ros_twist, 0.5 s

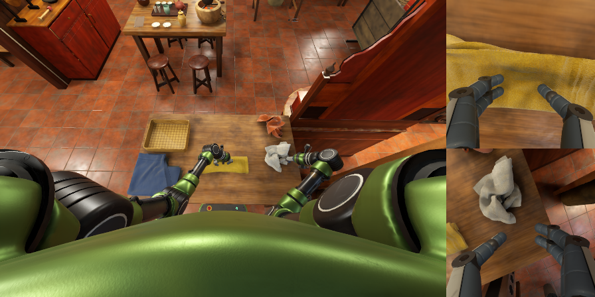R 362 -412 1002, 16 -13 -98, -34 -94 7, 46, tips 0 -32 145, 12 31 146, -12 31 147. L 420 1 831, 0 2 -100, 1 -100 -2, 55, tips 0 37 145, 12 -36 147, -12 -35 147. Base. Head 0 66. Camera 92 -1 1813, 41 0 -91, 0 -100 0

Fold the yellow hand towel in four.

right_twist: {linear: {x: 0.000, y: 0.000, z: 0.000}, angular: {x: 0.00, y: 0.00, z: 0.00}}
right_gripper: {position: 0.046}
right_thumb: {thumb_x: 0.000, thumb_y: 0.000, thumb_z: 0.000}
right_index: {index_x: 0.000, index_y: 0.000, index_z: 0.000}
right_middle: {middle_x: 0.000, middle_y: 0.000, middle_z: 0.000}
left_twist: {linear: {x: -0.001, y: -0.001, z: -0.012}, angular: {x: 0.00, y: 0.00, z: 0.00}}
left_gripper: {position: 0.056}
left_thumb: {thumb_x: 0.000, thumb_y: 0.000, thumb_z: 0.000}
left_index: {index_x: 0.000, index_y: 0.000, index_z: 0.000}
left_middle: {middle_x: 0.000, middle_y: 0.000, middle_z: 0.000}
cmd_vel: {linear: {x: 0.000, y: 0.000}, angular: {z: 0.000}}
head: {pan: 0.00, tilt: 0.00}
